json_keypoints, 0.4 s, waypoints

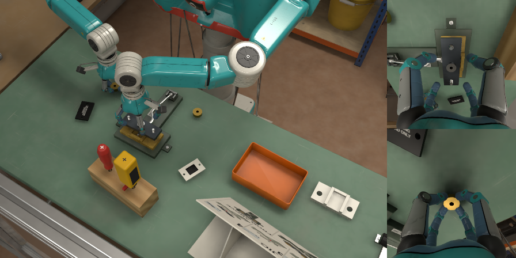R 402 -179 18, 1 0 -100, -100 1 -1, 24, tips 0 -19 122, 19 0 122, 0 19 122, -18 0 122. L 513 -2 94, 1 1 -100, 74 67 1, 75, tips 0 44 123, 44 0 123, 0 -44 123, -44 0 123. Base. Camera 1050 482 1130, -47 -27 -84, -48 88 -2
{"right": {"points": [400.9, -179.1, 137.9, 423.5, -179.7, 18.0, 379.7, -179.3, 17.7], "thumb": [0.0, -18.6, 122.0], "index": [19.0, 0.0, 122.2], "middle": [0.0, 18.7, 121.6], "ring": [-18.2, 0.0, 121.9]}, "left": {"points": [512.9, -3.5, 213.7, 548.6, 29.3, 94.2, 478.3, -34.1, 93.3], "thumb": [0.0, 44.4, 123.4], "index": [44.3, 0.0, 123.0], "middle": [0.0, -43.6, 123.3], "ring": [-44.4, 0.0, 123.0]}, "base": [0.0, 0.0, 0.000]}

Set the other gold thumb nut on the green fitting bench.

{"right": {"points": [400.9, -179.0, 138.1, 424.4, -179.6, 18.2, 378.6, -179.2, 18.0], "thumb": [0.0, -20.4, 122.2], "index": [20.8, 0.0, 122.5], "middle": [0.0, 20.4, 121.7], "ring": [-19.9, 0.0, 122.0]}, "left": {"points": [513.6, -4.2, 199.3, 548.6, 27.9, 79.4, 477.6, -35.1, 79.3], "thumb": [0.0, 44.6, 123.4], "index": [44.6, 0.0, 122.9], "middle": [0.0, -43.7, 123.2], "ring": [-44.5, 0.0, 122.9]}}
